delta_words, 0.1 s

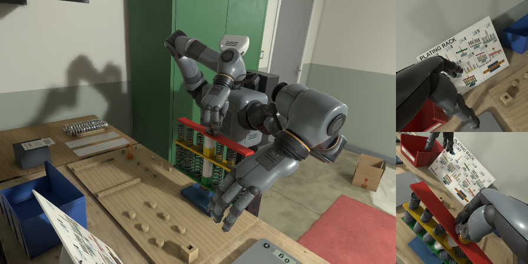R 71 291 745, 1 100 -1, -54 -1 -84, 0, tips 16 36 122, 24 51 125, 6 52 125, -14 43 55. L 99 313 425, -16 97 21, 80 0 60, 96, tips 17 13 122, 29 -106 123, 6 -107 125, -18 -107 121. Camera 1486, 2 38 93, 100 -6 0

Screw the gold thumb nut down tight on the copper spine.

R up 4 away 1 open 43t500478501i503528501m500524501r501497509 L left 1
